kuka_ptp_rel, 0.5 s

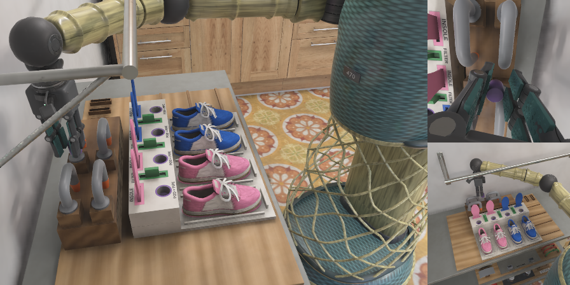R joints 93 21 98 63 -91 -99 -15, 941 -72 200, -1 2 -100, 85 -53 -2, 26. Torso joints 555. Base. Camera 971 645 721, -37 -69 -63, -88 47 0

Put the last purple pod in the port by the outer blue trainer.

PTP_REL {A1 -3.52, A2 10.18, A3 7.23, A4 6.84, A5 10.00, A6 1.24, A7 1.33}
GRIP(17.8)
SET_torso({t1 3.2})
